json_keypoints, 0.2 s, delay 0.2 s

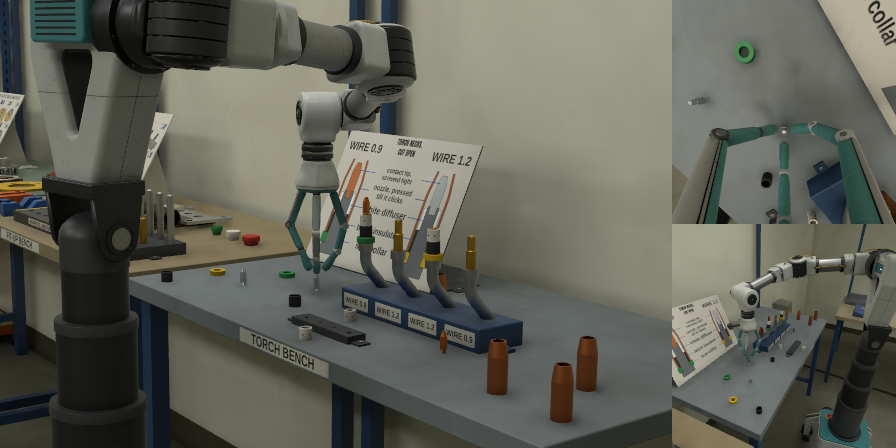R 568 109 51, 0 0 -100, 24 -97 0, 22, tips 0 -17 199, 15 9 199, -15 9 199. Base. Camera -884 -1366 482, 70 69 -17, 70 -71 1
{"arm": {"points": [567.6, 109.1, 170.5, 562.6, 129.8, 50.5, 572.6, 88.6, 50.5], "thumb": [0.0, -17.3, 199.5], "index": [15.2, 8.7, 199.2], "middle": [-15.4, 9.2, 199.2]}, "base": [0.0, 0.0, 0.000]}

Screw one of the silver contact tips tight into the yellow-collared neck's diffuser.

{"arm": {"points": [567.4, 109.3, 142.2, 562.6, 130.1, 22.3, 572.2, 89.0, 22.2], "thumb": [0.0, -17.2, 199.5], "index": [15.3, 8.5, 199.1], "middle": [-15.5, 9.6, 198.6]}}
